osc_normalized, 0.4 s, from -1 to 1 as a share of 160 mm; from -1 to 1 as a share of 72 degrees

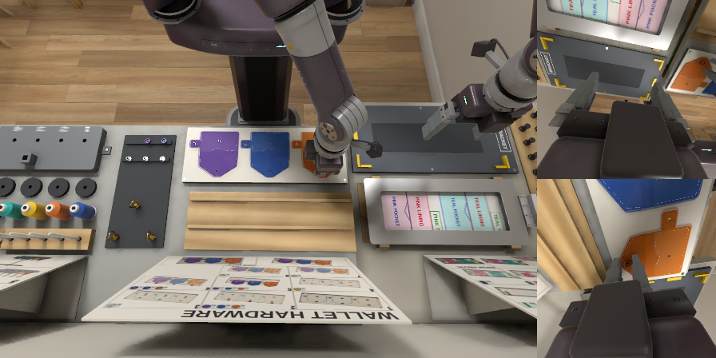R 407 162 49, 0 1 -100, -100 -1 0, 22. L 378 412 177, 0 0 -100, 0 -100 0, 94. Base. Camera 654 41 682, -32 -1 -95, -1 100 0

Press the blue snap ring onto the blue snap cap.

[-0.105, -0.536, 0.098, 0.001, -0.002, 0.000, 0.48, -0.002, -0.003, 0.002, 0.000, 0.000, 0.000, -1.00, 0.000, 0.000, 0.000]
